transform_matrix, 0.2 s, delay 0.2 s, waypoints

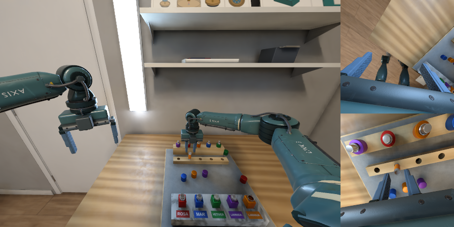R 528 -348 104, 0 0 -100, -42 -91 0, 32. L 492 62 305, 0 0 -100, 0 -100 0, 110. Base. Camera 114 -38 546, 84 -37 -40, -41 -91 0
right matrix: 0.907 -0.422 0.002 0.528 -0.422 -0.907 -0.002 -0.348 0.003 0.000 -1.000 0.104; gripper: 0.032
left matrix: 1.000 0.000 0.000 0.492 0.000 -1.000 0.000 0.062 0.000 0.000 -1.000 0.305; gripper: 0.110
base: 0.000 0.000 0.000

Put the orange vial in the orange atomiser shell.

right matrix: 0.907 -0.421 0.003 0.528 -0.421 -0.907 0.000 -0.348 0.002 -0.001 -1.000 0.084
base: -0.001 0.000 0.000
